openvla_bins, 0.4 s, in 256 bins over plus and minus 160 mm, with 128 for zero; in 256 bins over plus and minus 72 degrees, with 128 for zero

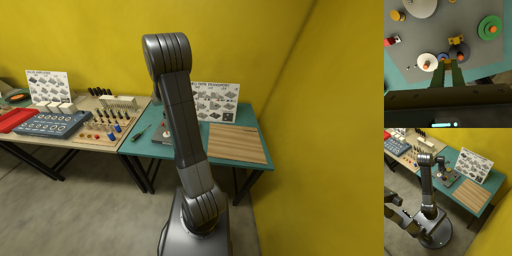R -112 -6 830, 1 73 69, 92 26 -28, 13. Base. Head 8 43. Camera 1527, 0 -72 -69

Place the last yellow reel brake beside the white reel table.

56 126 138 128 116 117 0 128 128 128 128 128
